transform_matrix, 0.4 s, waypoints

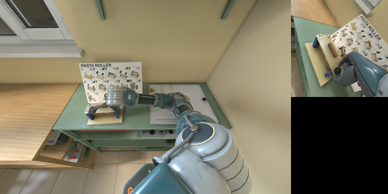R 484 -107 124, -1 -2 -100, 100 -2 -1, 20, tips 16 22 124, 15 71 126, 6 44 71, -10 41 63, -22 40 56. Base. Head -39 50. Camera 113 -52 619, 50 -40 -77, -63 -78 0
matrix: 0.017 1.000 -0.006 0.484 1.000 -0.017 -0.017 -0.107 -0.017 -0.006 -1.000 0.124; gripper: 0.020; thumb: 0.016 0.022 0.124; index: 0.015 0.071 0.126; middle: 0.006 0.044 0.071; ring: -0.010 0.041 0.063; little: -0.022 0.040 0.056
base: 0.000 0.000 0.000
head: -0.680 0.874

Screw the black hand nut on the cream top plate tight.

matrix: -0.339 0.941 -0.010 0.485 0.941 0.338 -0.023 -0.107 -0.018 -0.017 -1.000 0.123; thumb: 0.016 0.023 0.124; middle: 0.006 0.044 0.073; ring: -0.010 0.041 0.066; little: -0.022 0.040 0.058
base: 0.000 0.000 -0.001
